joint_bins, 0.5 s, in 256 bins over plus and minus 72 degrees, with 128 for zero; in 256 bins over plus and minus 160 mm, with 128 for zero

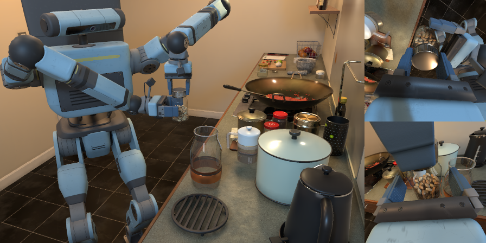R joints 112 -9 -122 104 -15 -55 -42, 486 264 258, 54 84 0, 84 -54 0, 94. L joints -38 134 47 117 120 -75 -155, 490 270 320, 0 0 -100, -49 -87 0, 52. Torso joints 340. Camera 1445 -132 640, -84 36 -40, 41 91 -3

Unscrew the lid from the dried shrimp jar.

124 128 130 124 127 130 125 146 128 128 128 128 128 128 128 114 129
